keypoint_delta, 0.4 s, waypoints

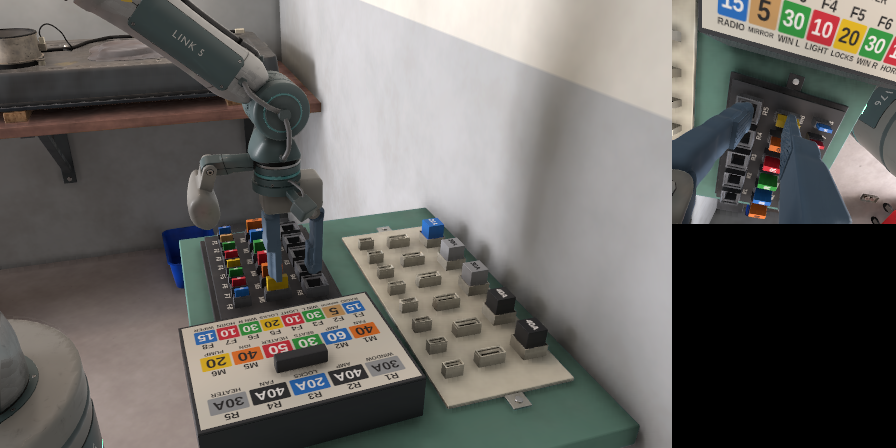R -81 464 748, -1 100 0, -96 -1 -28, 39. Base. Camera 1336, 0 46 89, 100 0 0

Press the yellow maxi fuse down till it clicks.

R519482508498501500498501500 B500500500
